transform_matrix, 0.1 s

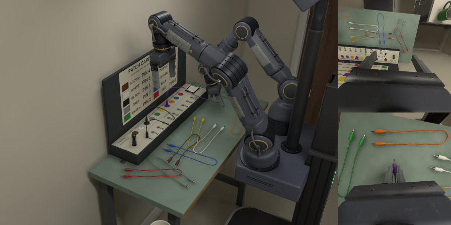R 409 -256 58, -40 -13 -91, -29 96 -1, 10. L 434 281 434, -7 -1 -100, 1 100 -1, 100. Base. Camera -248 1397 1110, 43 -73 -53, -86 -51 0
right matrix: -0.872 -0.287 -0.397 0.409 -0.257 0.958 -0.129 -0.256 0.417 -0.010 -0.909 0.058; gripper: 0.010
left matrix: -0.998 0.010 -0.067 0.434 0.011 1.000 -0.006 0.281 0.067 -0.007 -0.998 0.434; gripper: 0.100
base: 0.000 0.000 0.000

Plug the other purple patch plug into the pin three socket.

right matrix: -0.929 -0.252 -0.271 0.430 -0.239 0.968 -0.080 -0.207 0.283 -0.010 -0.959 0.084; gripper: 0.000
